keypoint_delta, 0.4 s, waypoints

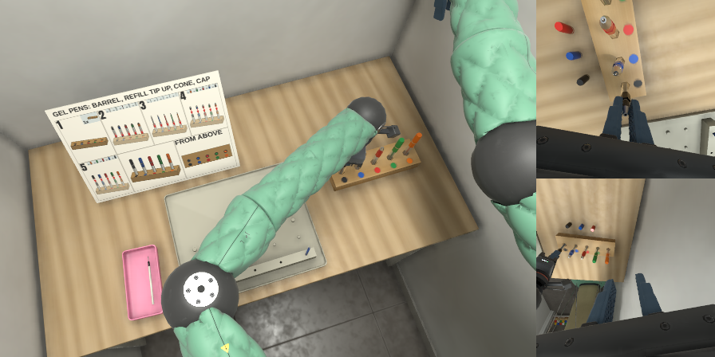R 383 656 655, 19 95 -24, 78 1 63, 30. L 207 942 432, 0 100 0, -13 0 -99, 11. Base. Camera 1068, 0 93 37, 100 0 0

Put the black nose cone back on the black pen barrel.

R500499501 L500502500482499517519499483 B500500500
